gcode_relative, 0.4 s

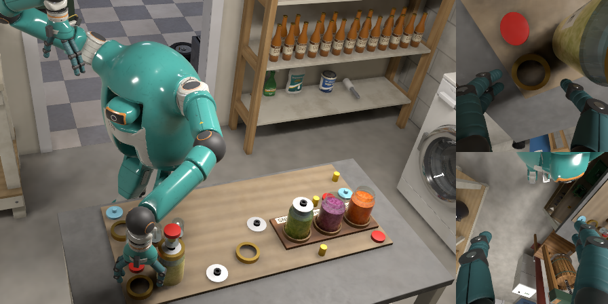R 282 -115 398, 0 0 -100, 0 100 0, 126, tips 0 -75 146, 12 74 147, -12 74 147. L 571 456 62, -1 -1 -100, -44 90 -1, 92, tips 0 55 145, 12 -54 147, -12 -54 146. Base. Camera 1250 1053 1259, -68 -38 -63, -55 83 10

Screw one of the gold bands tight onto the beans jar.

T2 G91 G1 X-0.1 Y0.3 Z-4.4 A0.0 B0.0 C0.0 S91.3
